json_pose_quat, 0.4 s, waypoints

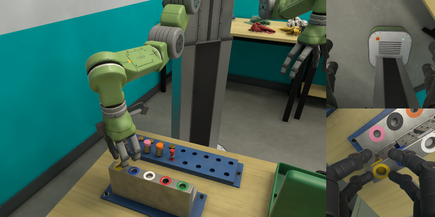R 395 -538 139, -2 8 -100, 97 23 0, 21, tips 18 -19 147, 18 18 147, -18 19 146, -18 -19 146. L 375 102 283, 0 0 -100, 0 -100 0, 126, tips 18 74 147, 18 -74 147, -18 -74 147, -18 74 147. Base. Camera 904 -634 595, -79 33 -51, 39 92 -1
{"right": {"position": [0.395, -0.538, 0.139], "rotation": [0.033, -0.619, -0.784, -0.027], "gripper": 0.021, "thumb": [0.018, -0.019, 0.147], "index": [0.018, 0.018, 0.147], "middle": [-0.018, 0.019, 0.146], "ring": [-0.018, -0.019, 0.146]}, "left": {"position": [0.375, 0.102, 0.283], "rotation": [0.001, -1.000, 0.000, 0.001], "gripper": 0.126, "thumb": [0.018, 0.074, 0.147], "index": [0.018, -0.074, 0.147], "middle": [-0.018, -0.074, 0.147], "ring": [-0.018, 0.074, 0.147]}, "base": [0.000, 0.000, 0.000]}

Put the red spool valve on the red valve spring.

{"right": {"position": [0.352, -0.398, 0.134], "rotation": [0.032, -0.663, -0.747, -0.031], "gripper": 0.023, "thumb": [0.018, -0.020, 0.147], "index": [0.018, 0.020, 0.147], "middle": [-0.018, 0.020, 0.146], "ring": [-0.018, -0.020, 0.146]}, "left": {"position": [0.374, 0.103, 0.283], "rotation": [0.000, -1.000, 0.000, 0.001]}}
